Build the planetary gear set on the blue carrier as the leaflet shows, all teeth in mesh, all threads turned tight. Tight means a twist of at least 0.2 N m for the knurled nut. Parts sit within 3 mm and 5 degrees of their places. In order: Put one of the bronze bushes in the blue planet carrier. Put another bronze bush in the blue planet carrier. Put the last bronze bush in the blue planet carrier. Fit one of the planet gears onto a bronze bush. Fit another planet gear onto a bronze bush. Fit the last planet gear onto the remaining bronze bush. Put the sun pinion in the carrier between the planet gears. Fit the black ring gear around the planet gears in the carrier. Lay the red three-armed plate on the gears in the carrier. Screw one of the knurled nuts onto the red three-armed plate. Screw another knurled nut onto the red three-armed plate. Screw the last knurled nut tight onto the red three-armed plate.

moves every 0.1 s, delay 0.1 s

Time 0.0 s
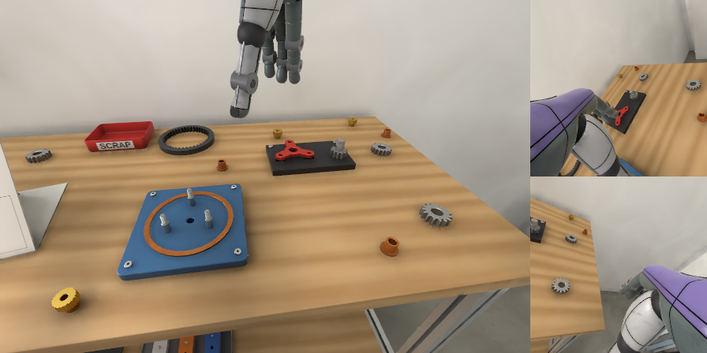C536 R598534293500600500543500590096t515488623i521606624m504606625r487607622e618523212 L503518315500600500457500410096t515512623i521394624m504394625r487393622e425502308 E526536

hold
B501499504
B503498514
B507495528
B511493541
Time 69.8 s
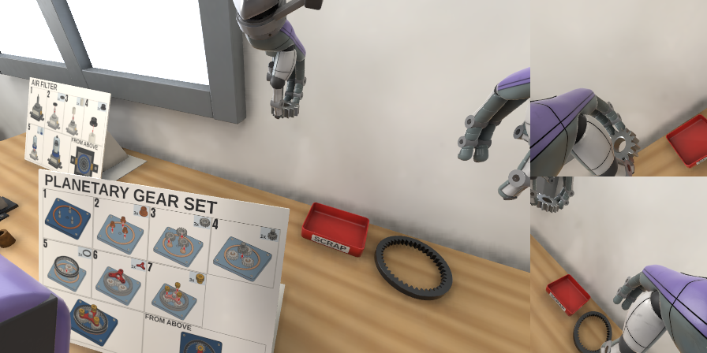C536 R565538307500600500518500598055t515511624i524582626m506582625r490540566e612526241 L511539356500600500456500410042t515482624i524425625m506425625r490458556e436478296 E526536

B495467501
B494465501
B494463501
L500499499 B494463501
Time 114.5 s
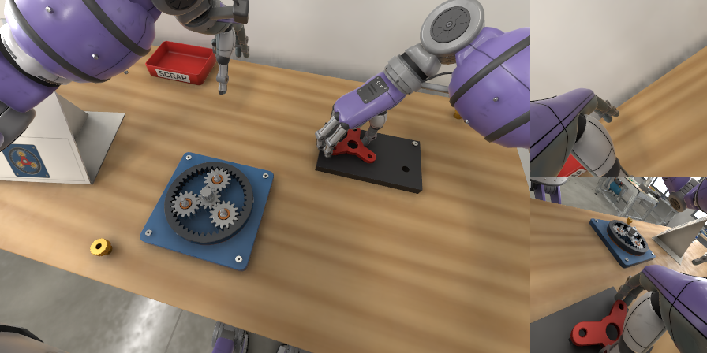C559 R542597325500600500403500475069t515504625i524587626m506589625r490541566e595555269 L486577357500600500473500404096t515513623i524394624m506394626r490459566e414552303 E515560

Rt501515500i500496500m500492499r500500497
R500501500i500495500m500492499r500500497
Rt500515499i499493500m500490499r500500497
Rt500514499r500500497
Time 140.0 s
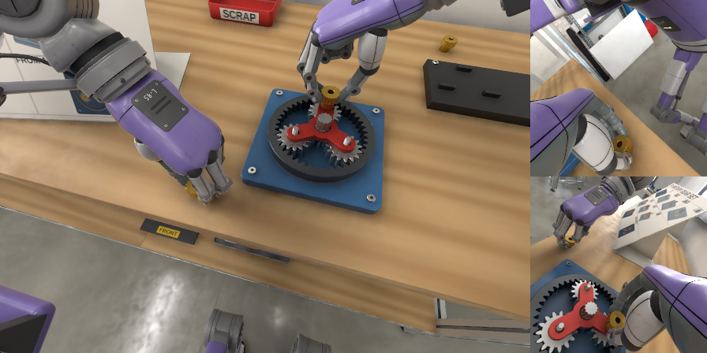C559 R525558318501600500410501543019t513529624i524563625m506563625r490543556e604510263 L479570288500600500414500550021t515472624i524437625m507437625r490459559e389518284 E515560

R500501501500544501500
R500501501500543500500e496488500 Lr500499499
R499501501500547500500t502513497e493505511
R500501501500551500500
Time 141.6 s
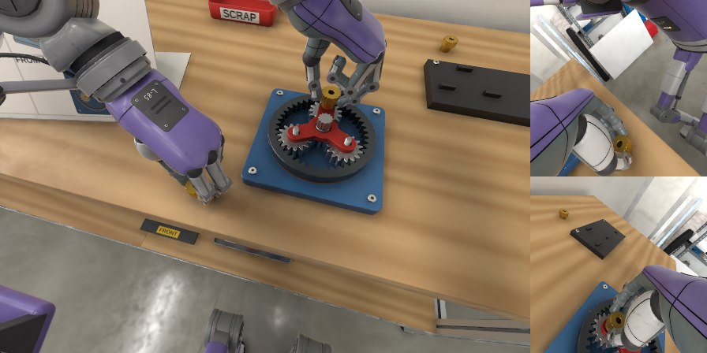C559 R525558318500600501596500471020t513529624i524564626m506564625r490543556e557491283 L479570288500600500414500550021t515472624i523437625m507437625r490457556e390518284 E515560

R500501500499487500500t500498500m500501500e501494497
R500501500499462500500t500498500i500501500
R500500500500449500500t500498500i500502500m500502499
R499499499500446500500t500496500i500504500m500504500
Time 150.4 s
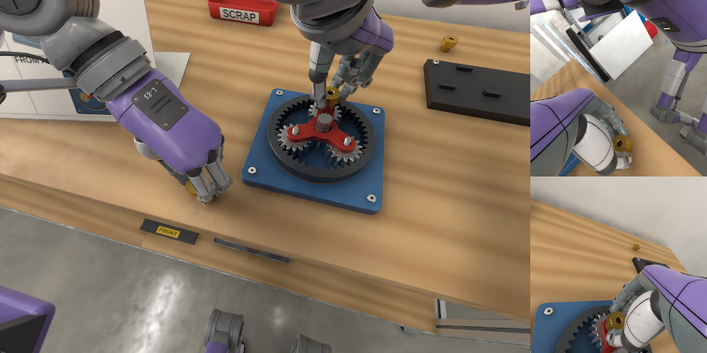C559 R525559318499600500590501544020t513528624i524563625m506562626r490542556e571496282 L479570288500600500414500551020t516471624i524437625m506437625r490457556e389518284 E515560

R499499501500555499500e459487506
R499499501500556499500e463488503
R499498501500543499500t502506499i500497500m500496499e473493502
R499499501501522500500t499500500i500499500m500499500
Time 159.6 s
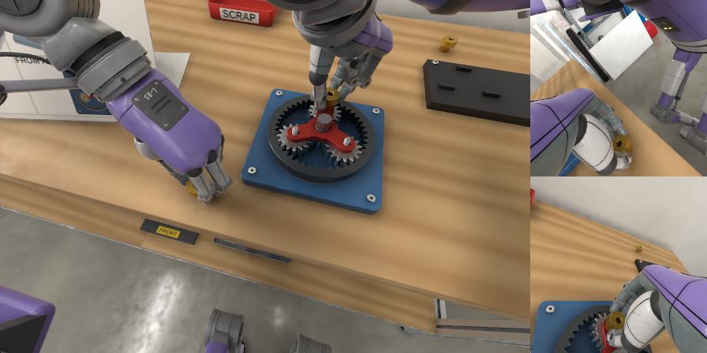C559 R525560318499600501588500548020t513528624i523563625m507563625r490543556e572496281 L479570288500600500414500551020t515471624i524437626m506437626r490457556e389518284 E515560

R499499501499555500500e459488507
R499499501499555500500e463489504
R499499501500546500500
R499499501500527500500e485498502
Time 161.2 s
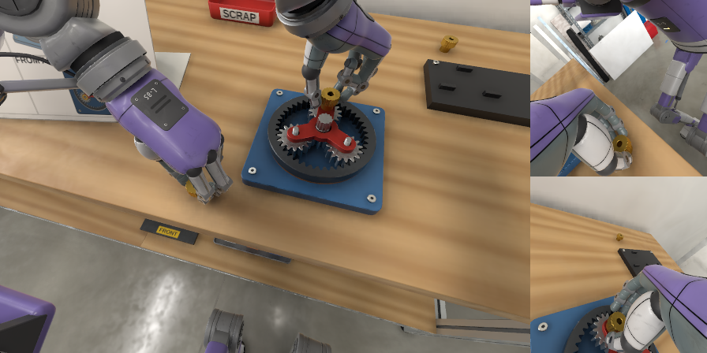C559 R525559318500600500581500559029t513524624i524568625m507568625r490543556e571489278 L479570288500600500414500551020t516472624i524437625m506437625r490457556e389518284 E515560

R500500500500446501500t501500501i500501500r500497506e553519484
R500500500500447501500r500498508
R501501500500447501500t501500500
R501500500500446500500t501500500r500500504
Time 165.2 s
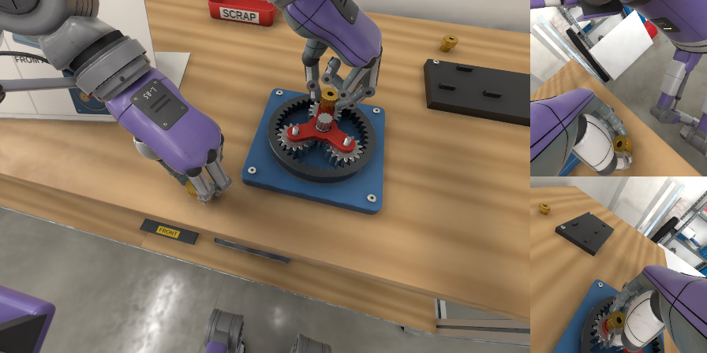C559 R525559318500600501595500468019t513529624i524563625m506564625r490543555e557493284 L479570288500600500414500551020t516472624i524437625m506437626r490457556e389518284 E515560

Rt503505499i499498499m500497499
R500499500499499501500t499500500i500501500m500501500
R500499500499488501500t500499500i500501500
R499499500499473500500t500498500i500502500m500502500
R499500500500463500500t501498500i500502500m500502500e512488492
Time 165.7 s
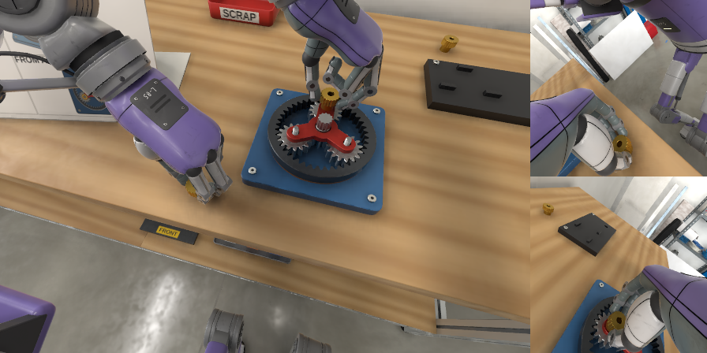C559 R525559318500600500597500474022t512527624i524564625m506565626r490543555e558492283 L479570288500600500414500551020t516472624i524437625m506437626r490457556e389518284 E515560

R500500500500461500500t500497500i500504500m500504500
R500500499499461500500t501496500i500505500m500505500r500498505
R500500499499461500500t503503500i500499500m500498500r500497511
R500501500500471500500t503507500i500495500m500494500
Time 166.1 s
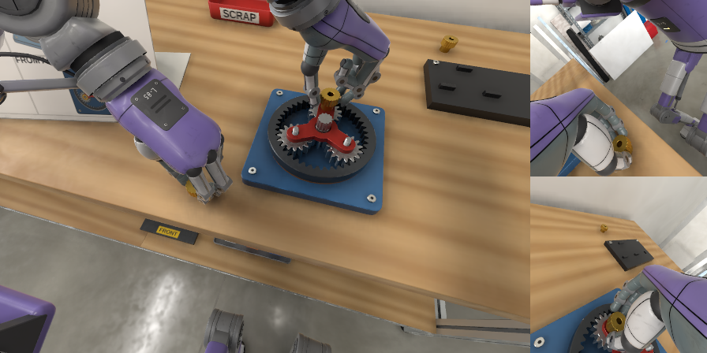C559 R525559318500600500593500536031t513524624i524569625m506570626r490541559e567488279 L479570288500600500414500551020t516472624i524437625m506437626r490457556e389518284 E515560

R500501500500486500500t502506500i500495500r500500505
Rt501500500i500495500m500494500e505507502
R500501500500501501500i500495500m500499500
R500501500500502501500t500504499i500499500m500497499
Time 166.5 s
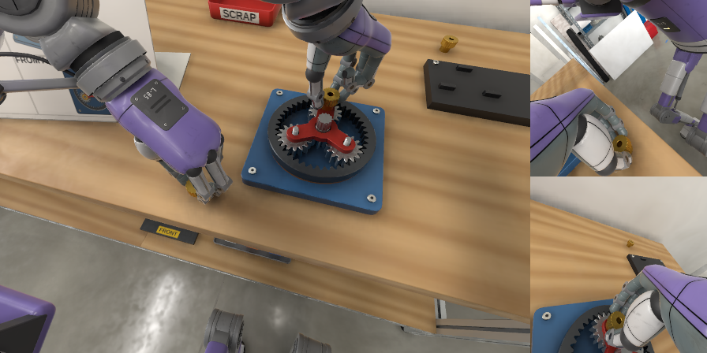C559 R525560318500600500584500554022t515527625i524563626m506564626r490540566e570490279 L479570288500600500414500551020t516472624i524437625m506437626r490457556e389518284 E515560

R499501500500502500500t501517496i499495498m500493497r500500498e500504502
R499501500500507500500t502525492i498491496m499489495r500500497
R500501500500515500500t503524492i498490496m499488494r500500497
R500501500500519500500t503525491i498489496m499487494r500500497
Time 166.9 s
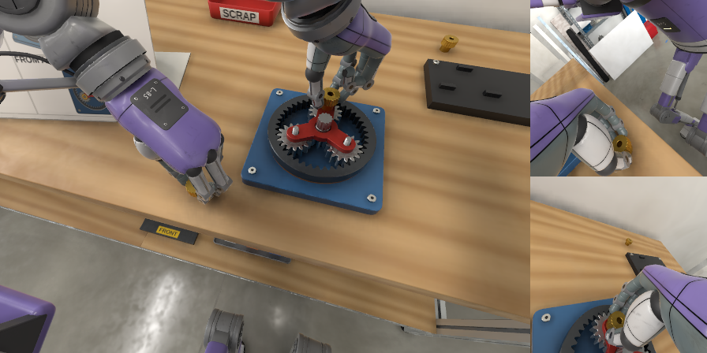C559 R525560318500600500588500547019t514529624i524562625m506564626r490540564e568491280 L479570288500600500414500551020t516472624i524437625m506437626r490457556e389518284 E515560

R500500500500520500500t504525491r500500497e485497503
R501500500500520500500t506528490i498488496m500485494r500500497 Lt499489497m500506497
R501500499500520500500t507530488i497487495m500484493r500500497
R500500499500520500500t508530488r500501497
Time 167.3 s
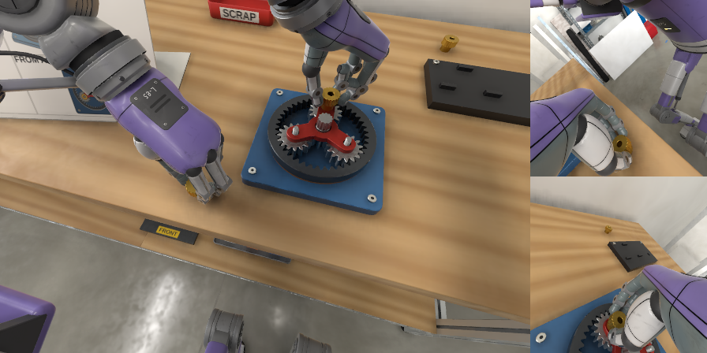C559 R525560318500600500598500519017t511530624i524561625m507564625r490540560e563491282 L479570288500600500414500551020t515472624i524437625m506437626r490457556e389518284 E515560

R500500499500520500500t509530488
R500500499500520500500r500501498
R500500499499520500500e489499502
R500500499499519500500
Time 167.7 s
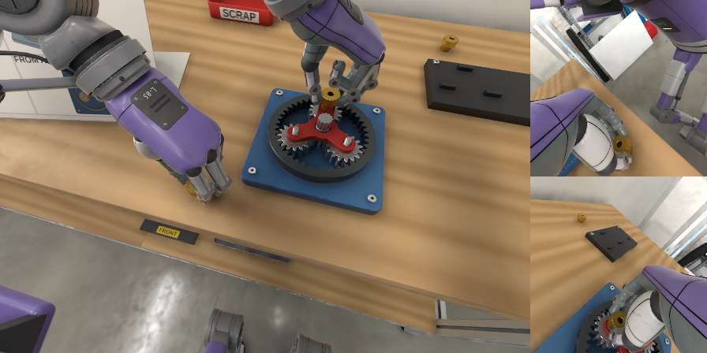C560 R525560319500600500600500490017t510530624i524561625m507564626r490542557e559493283 L479570288500600500414500551020t515472624i524437625m506437625r490457556e389518284 E515560

R500500499500520500500t512530488r500501499
R500500498500515500500
Rt514530488m498482492
hold
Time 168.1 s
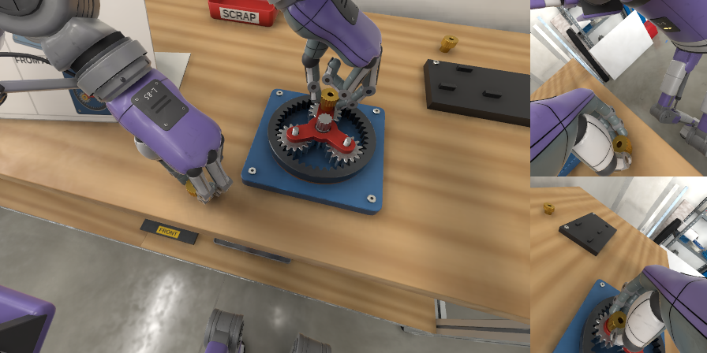C560 R525560319500600500595500468017t509530624i524561624m507565626r490543556e557494284 L479570288500600500414500551020t515472624i524437625m506437625r490457556e389518284 E515560

Rt515530488
Rt514528489i498489496m498484493
Rt507513497i499495499m499493498e497495498
R499500499500499500500t499500500i499500500m501500500
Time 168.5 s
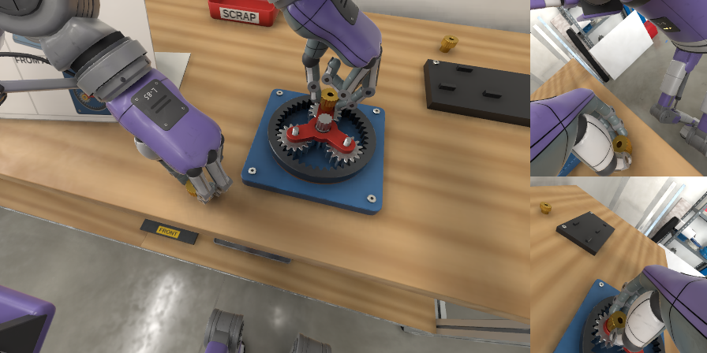C559 R525560319500600500595500468017t510530624i524561624m506564626r490543556e557493284 L479570288500600500414500551020t515472624i524437625m506437625r490457556e389518284 E515560

R500500499500488500500t500499500i499501500m501501500e500491496 Lt501488497m500505498
R500500499500473500500t500498500i499502500m501501500
R500500499500463500500t501498500i500502500m500502500
R500500500500461500500t500497500i500503500m500504500
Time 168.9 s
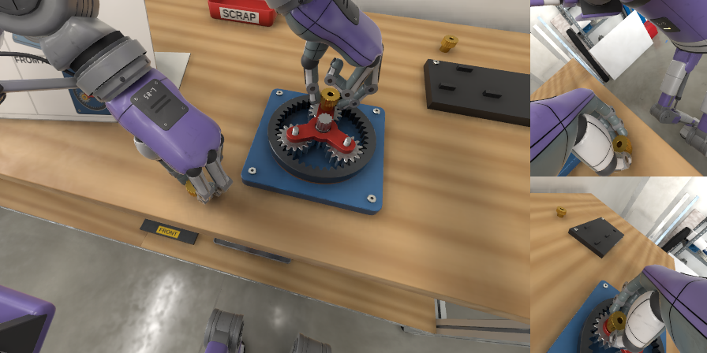C559 R525560318500600500600500493022t509527624i524564625m507566626r490543556e559490282 L479570288500600500414500551020t515472624i524437625m506437625r490457556e389518284 E515560

R500500500500460500500t503494500i500507500m500506499r500498504e520490490
R500500500500461500500t505501500i500501500m499497499r500498510e525496491
R500499500500472500500t505506500i500496500m499494499
R500500500500487500500t503506500i500496500m500495500
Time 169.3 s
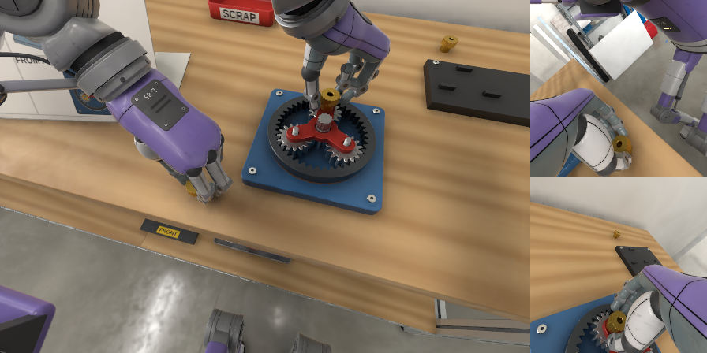C559 R525560318500600500588500548028t513525624i524568625m506568625r490540563e568488278 L479570288500600500414500551020t515472624i524437625m506437625r490457556e389518284 E515560

R499500500500497500500t501500500i500496500m500495500r500500502
Rt501499500i500496500m500498500
R500500500500502501500i500496500m500501500
R500500500500502501500t501503499i499499499m500498499
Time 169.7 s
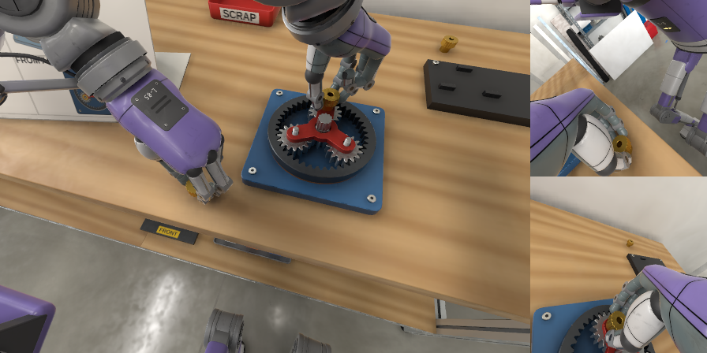C559 R525560318500600500585500553022t515526624i524563625m506564626r490540566e569488278 L479570288500600500414500551020t515472624i524437625m506437625r490457556e389518284 E515560

R500500500500507500500t501515496i499494498m500492497r500500498
R499500500500514500500t502522494i498491497m499489496r500500497
R500500500500519500500t502519494r500500497
R500500500500520500500t503520494i498491497m499489496r500500497
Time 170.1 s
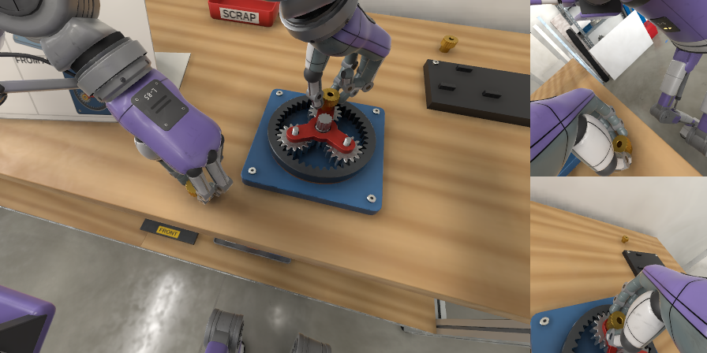C559 R525560318499600500591500541019t513529624i524562625m506564625r490540564e566489280 L479570288500600500414500551020t515472624i524437625m506437625r490457556e389518284 E515560

R500500499500520500500t505522493i498490496m500488495r500500497
R500500499500520500500t507525491i498489496m500486494r500500497
R500500499499520500500t509528489i498487495m500484493r500500497
R500500499499520500500t511528489m499484493r500501497
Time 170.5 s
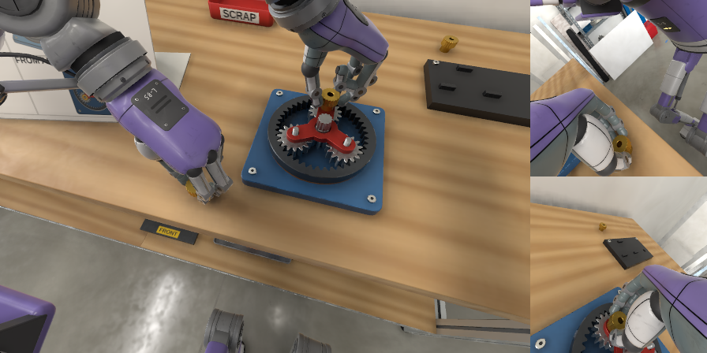C560 R525560319500600501599500513018t509530623i524560624m507564625r490540560e562491282 L479570288500600500414500551020t515472624i524437625m506437625r490457556e389518284 E515560

R500500498500521500500t513528489m498483492e490504504
R500500498500521500500t514528489i497489496m498482492r500501498
R500500497499520500500
R500500496499520500500e490500502
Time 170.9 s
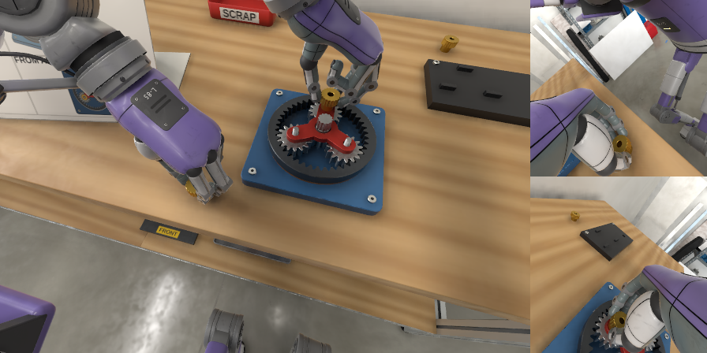C560 R525560319500600501599500484017t512530623i524558624m507566626r490542557e558493283 L479570288500600500414500551020t515472624i524437625m506437625r490457556e389518284 E515560

R500500496500515500500i497491496r500501499e492497500
R499500496500507500500e498498499
Rt504527489i498490496m498478490e498499500
hold
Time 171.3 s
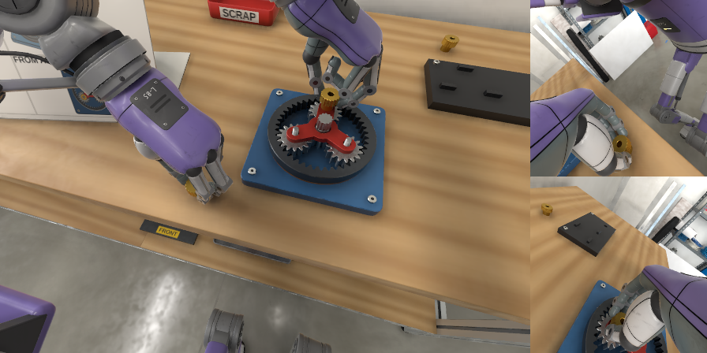C560 R525560319500600501595500468014t518532623i523557623m507565626r490543556e556492283 L479570288500600500414500551020t515472624i524437625m506437625r490457556e389518284 E515560

Rt499521492i498493498m499480492
R497499495t496507498i499498499m501492497 L499494498t502488497
R497499495499499501500t496496501i500502500m501501500 L499486499
Rt497496501i500502500m500502500 L500478500500494500500
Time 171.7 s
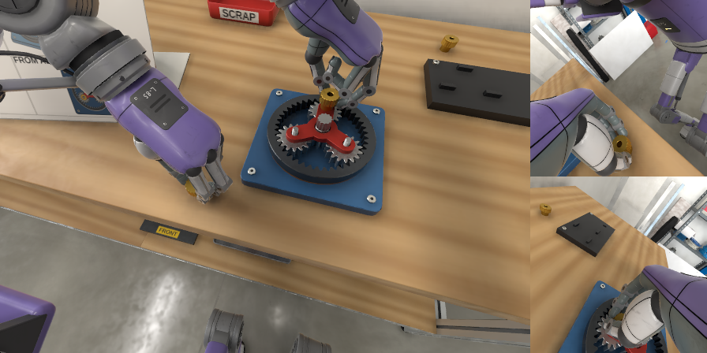C560 R525560319500600501595500468009t523536622i523556624m507565626r490543556e556492283 L479569288500600500414500551020t516472624i524437625m506437625r490457556e389518283 E515560

Rt497496500i500502500m500502500 L500473502500485500500
R498494497t496497500i500501500m500502500 L499472507500477500500
R499487498500499500500t497496500i499502500m500504500 L499474513500473500500
R508484505500494500500t494491501i500509500m500506500r500498504 L499480517500471500500
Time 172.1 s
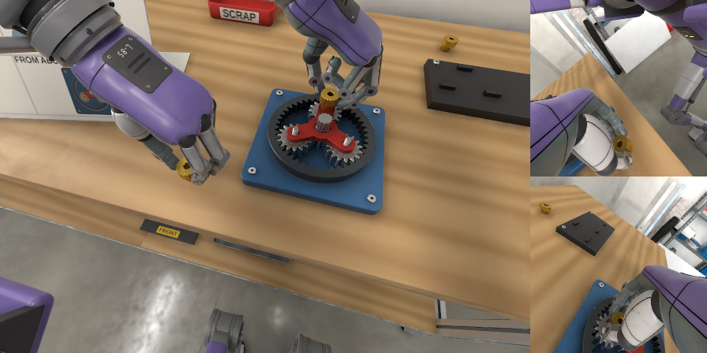C559 R525558319500600500595500468020t522530623i524562625m507568626r490543556e556491283 L479558291500600500404500528020t516472624i524437625m506437625r490457556e386516279 E515560

R521486515500486500500t494490501i499511500m500504500r500499505 L499485521500471500500
R533491525500479500500t496494501i500509501r500499505 L499490524500470500500e498503497
R540496529500474500500i500503500r500499506 L499493525500470500500
R541499530500472500500t499500500r500499505 L499497524500471500500
